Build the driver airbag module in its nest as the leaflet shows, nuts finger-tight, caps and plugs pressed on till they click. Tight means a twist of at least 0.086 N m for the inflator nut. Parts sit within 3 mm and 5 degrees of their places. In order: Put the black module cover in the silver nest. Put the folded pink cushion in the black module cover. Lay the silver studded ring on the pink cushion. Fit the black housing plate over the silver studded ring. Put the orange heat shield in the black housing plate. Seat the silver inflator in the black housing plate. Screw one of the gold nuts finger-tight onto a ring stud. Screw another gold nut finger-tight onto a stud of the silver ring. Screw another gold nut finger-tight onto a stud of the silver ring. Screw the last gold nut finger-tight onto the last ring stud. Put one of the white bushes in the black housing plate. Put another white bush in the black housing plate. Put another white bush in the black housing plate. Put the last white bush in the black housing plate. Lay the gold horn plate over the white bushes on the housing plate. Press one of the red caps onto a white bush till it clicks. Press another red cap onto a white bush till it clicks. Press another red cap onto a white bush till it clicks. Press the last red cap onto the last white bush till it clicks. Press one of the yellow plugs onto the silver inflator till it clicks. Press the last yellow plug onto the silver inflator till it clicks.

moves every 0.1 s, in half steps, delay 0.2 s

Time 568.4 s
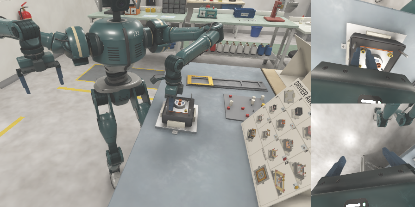C534 R392594417500600500579500562110e332547460 L518632438501600500514500599018e568559491

L500500500500378500500
L500500500500378500500
L500500500500378500500
L500500500500378500500e497484500
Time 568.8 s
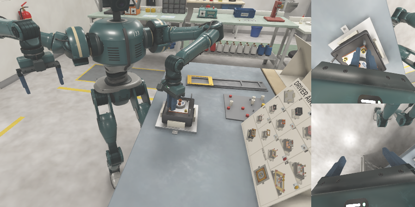C534 R392594417500600500579500562110e332547460 L518632438500600500434500575018e567557491

L498500499499380502500
L500500500499378502500
L500500500502378501500
L500498500502380501500e494484498
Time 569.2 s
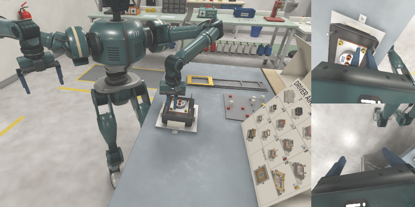C534 R392594417500600500579500562110e332547460 L518632438500600500400500498018e566555491

L500500500500378500500
L499500502500378500500
L498500499502380501500
L500500500502406501500e494486498
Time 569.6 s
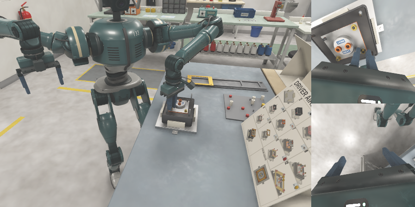C534 R393594417500600500579500562110e332547460 L518632438500600500430500429018e566553491

L500500500500450500500
hold
hold
hold
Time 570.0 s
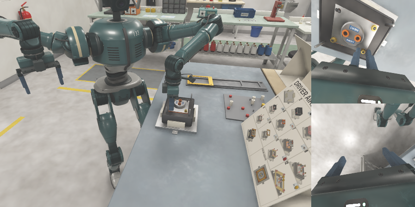C534 R392594417500600500579500562110e332547460 L518632438500600500498500400018e564550491

L500500500500500500482
hold
hold
hold
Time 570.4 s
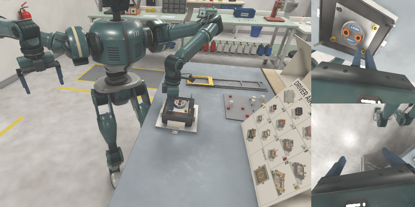C534 R392594417500600500579500562110e332547460 L518632438500600500498500400011e564550491

L500500500500526500500
L500500500500572500500
L500500500500608500500
L500500500500620500500
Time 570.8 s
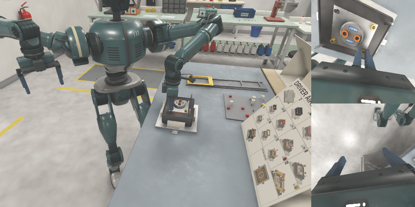C534 R392594417500600500579500562110e332547460 L518632438500600500486500401010e565551491

L500500500498622499500e505508503
L500500500498622499500
L501500498498620499500
L501500498500620500500
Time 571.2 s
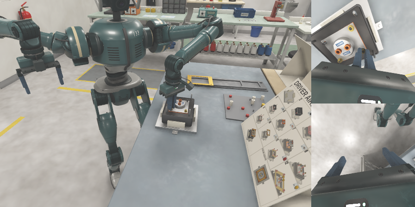C534 R393594417500600500579500562110e332547460 L518632438500600500416500446010e566554491

L501500498500622500500e503512500
L501500498498622499500
L500500500498622499500
L500500500498622499500e503506502
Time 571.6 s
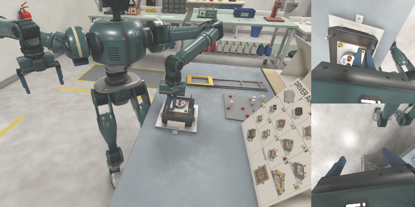C534 R392594417500600500579500562110e332547460 L518632438500600500404500530010e567556491

L500500500500620500500
L500500500500620497500
L500500500500622497500
L500500500500624500500e502506501
